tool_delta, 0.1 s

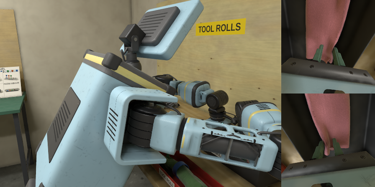R 401 466 781, 11 99 6, 92 -12 38, 30. L 340 467 930, 10 99 3, -92 11 -38, 32. Base. Camera 501, -1 24 97, 100 2 0

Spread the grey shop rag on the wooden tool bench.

R500498482501500500500 L500502482499500500500 B500500500
